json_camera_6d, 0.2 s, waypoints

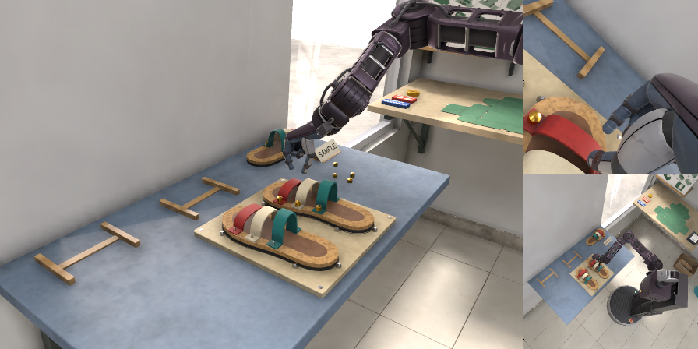R 79 -16 997, -3 89 45, -80 -29 52, 11, tips 13 23 104, 13 56 105, 6 37 62, -8 34 55, -18 33 48. Base. Camera 513, 2 -90 -44
{"arm": {"position": [0.079, -0.016, 0.997], "rotation": [-0.600, 0.341, -0.723, -0.799, -0.294, 0.524], "gripper": 0.011, "thumb": [0.013, 0.023, 0.104], "index": [0.013, 0.056, 0.105], "middle": [0.006, 0.037, 0.062], "ring": [-0.008, 0.034, 0.055], "little": [-0.018, 0.033, 0.048]}, "base": [0.000, 0.000, 0.000]}

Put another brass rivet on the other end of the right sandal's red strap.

{"arm": {"position": [0.117, -0.023, 1.039], "rotation": [-0.607, 0.337, -0.719, -0.794, -0.296, 0.531], "gripper": 0.012, "thumb": [0.012, 0.022, 0.104], "index": [0.013, 0.056, 0.105], "middle": [0.005, 0.037, 0.062], "ring": [-0.008, 0.035, 0.055], "little": [-0.018, 0.033, 0.050]}, "base": [0.000, 0.000, 0.000]}
